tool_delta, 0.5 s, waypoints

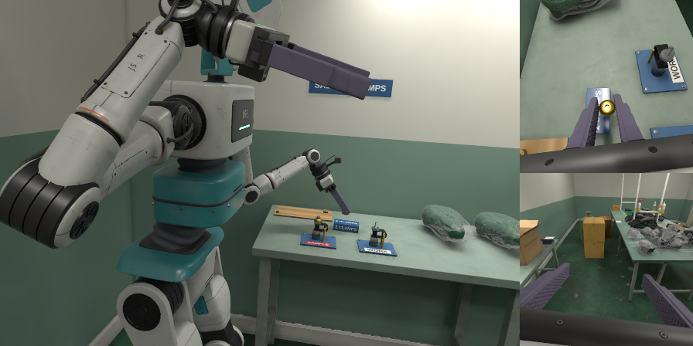R 129 -18 493, 93 29 -21, -25 11 -96, 128. L 372 451 1389, 61 79 -7, -12 1 -99, 27. Base. Camera 1285, 1 22 97, 100 -5 0

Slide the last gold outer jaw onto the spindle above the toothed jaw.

R500499501 L576602520484500520473 B500500500
